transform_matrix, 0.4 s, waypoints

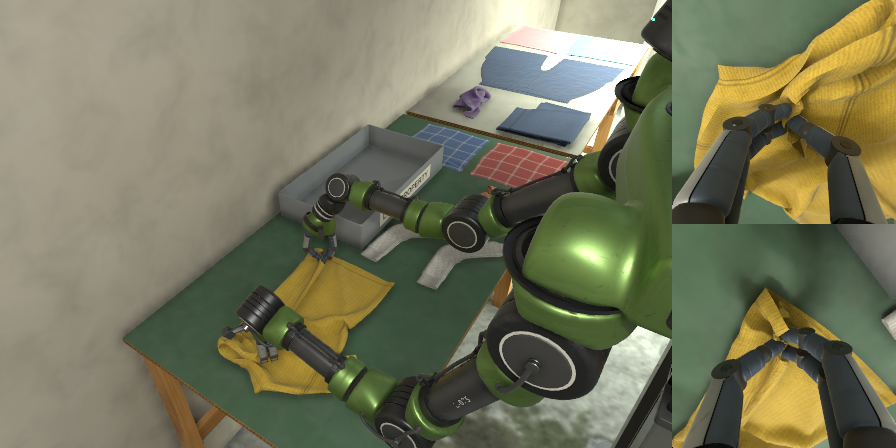R 746 -162 27, 0 0 -100, -70 -71 0, 0, tips 0 -8 144, 12 5 146, -12 3 146. L 645 177 29, 0 0 -100, 82 -57 0, 0, tips 0 11 144, 12 0 146, -12 -2 145. Base. Camera 39 663 1004, 48 -61 -62, -80 -59 -4
right matrix: 0.710 -0.704 -0.002 0.746 -0.704 -0.710 0.001 -0.162 -0.003 0.001 -1.000 0.027; gripper: 0.000; thumb: 0.000 -0.008 0.144; index: 0.012 0.005 0.146; middle: -0.012 0.003 0.146
left matrix: 0.573 0.820 0.000 0.645 0.820 -0.573 0.000 0.177 0.000 0.000 -1.000 0.029; gripper: 0.000; thumb: 0.000 0.011 0.144; index: 0.012 0.000 0.146; middle: -0.012 -0.002 0.145
base: 0.000 0.000 0.000

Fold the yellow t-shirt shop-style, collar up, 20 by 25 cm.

right matrix: 0.710 -0.704 -0.002 0.746 -0.704 -0.710 0.001 -0.163 -0.002 0.001 -1.000 0.024; gripper: 0.045; thumb: 0.000 -0.031 0.145; index: 0.012 0.028 0.147; middle: -0.012 0.029 0.146
left matrix: 0.573 0.820 -0.001 0.646 0.820 -0.573 0.001 0.177 0.000 -0.001 -1.000 0.027; gripper: 0.044; thumb: 0.000 0.031 0.145; index: 0.012 -0.029 0.146; middle: -0.012 -0.029 0.147
